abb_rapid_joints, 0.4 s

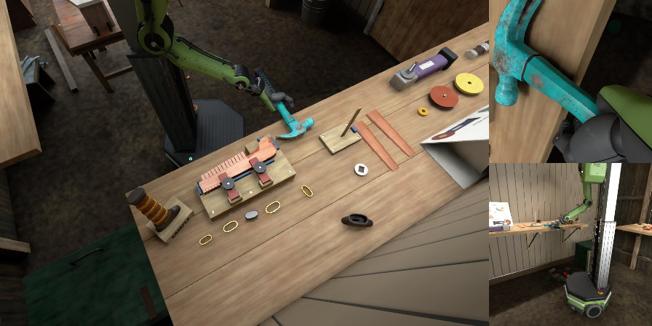R joints -18 9 78 -6 167, 422 -250 849, 98 18 -2, 4 -32 -95, 0, tips 35 65 102, 20 40 66, 6 36 68, -10 34 67. Torso joints 903. Base. Camera 223 -876 1623, 1 43 -90, 100 -3 -1
MoveAbsJ [-18.2,9.0,77.6,-5.7,167.0], vmax, fine, tool0;
g_MoveTo 0.0;
Set_thumb [35.0,64.7,102.2];
Set_index [20.5,39.5,65.7];
Set_middle [5.6,35.7,68.3];
Set_ring [-9.5,33.8,67.0];
Set_torso [902.6];
Set_base [0.0,0.0,0.0];

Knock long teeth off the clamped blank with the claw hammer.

MoveAbsJ [-23.6,10.5,93.4,-16.2,168.1], vmax, fine, tool0;
Set_thumb [33.8,65.6,102.1];
Set_index [20.4,47.6,56.7];
Set_middle [5.6,43.7,58.3];
Set_ring [-8.7,41.0,52.2];
